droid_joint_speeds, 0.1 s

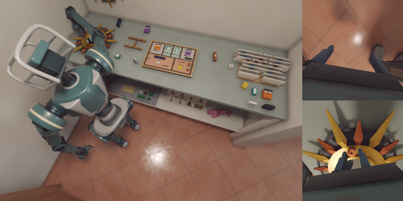R joints 67 39 -30 49 -134 108 157, 569 -469 875, 0 1 -100, 26 -96 -1, 34. L joints 10 26 -115 27 -138 -1 -110, 95 375 295, -1 1 -100, 0 -100 -1, 110. Torso joints 311. Base. Camera -559 96 1796, 25 -32 -91, -85 -53 -5

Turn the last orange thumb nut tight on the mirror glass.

[0.05, -0.02, -0.05, -0.07, 0.01, 0.01, -0.16, 0.63, 0.00, -0.01, -0.03, -0.01, 0.01, -0.01, 0.02, 0.00, 0.000, 0.000, 0.000, 0.00]
